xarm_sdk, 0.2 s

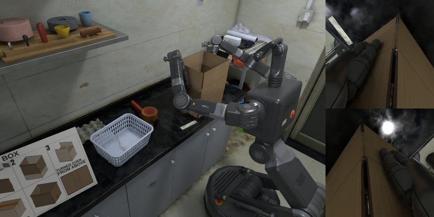R 567 -122 235, -10 89 -45, -21 -46 -86, 30, tips 55 104 74, 27 144 97, 4 154 101, -18 145 97, -40 123 85. L 565 48 235, -9 -89 -45, 21 -46 86, 30, tips 56 -104 74, 26 -143 96, 3 -154 101, -19 -145 97, -40 -123 85. Base. Camera -244 1065 934, 58 -56 -60, -68 -73 2
right.set_servo_cartesian([567.1, -122.3, 234.7, -117.3, 13.5, -0.4])
right.set_gripper_position(267)
right.move_thumb(55.2, 103.9, 74.4)
right.move_index(27.0, 143.8, 96.6)
right.move_middle(4.5, 154.2, 101.2)
right.move_ring(-17.6, 144.8, 96.9)
right.move_little(-40.2, 122.8, 85.0)
left.set_servo_cartesian([565.1, 47.8, 234.7, 117.4, 13.3, 0.9])
left.set_gripper_position(262)
left.move_thumb(55.8, -103.9, 74.3)
left.move_index(25.6, -143.4, 96.1)
left.move_middle(3.2, -153.7, 101.4)
left.move_ring(-18.6, -144.9, 97.0)
left.move_little(-40.0, -123.4, 84.6)
base.move(0.0, 0.0, 0.0)

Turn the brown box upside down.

right.set_servo_cartesian([566.2, -121.7, 223.7, -116.2, 14.0, 0.3])
right.set_gripper_position(250)
right.move_thumb(55.3, 103.1, 75.7)
right.move_index(26.9, 139.5, 101.4)
right.move_middle(3.8, 152.1, 103.7)
right.move_ring(-17.6, 141.8, 100.9)
right.move_little(-40.3, 122.5, 85.3)
left.set_servo_cartesian([564.3, 47.2, 224.8, 116.4, 13.7, 0.3])
left.set_gripper_position(244)
left.move_thumb(55.7, -103.6, 75.3)
left.move_index(26.6, -141.7, 97.9)
left.move_middle(4.2, -150.7, 105.4)
left.move_ring(-17.6, -141.9, 101.0)
left.move_little(-40.0, -122.8, 85.2)
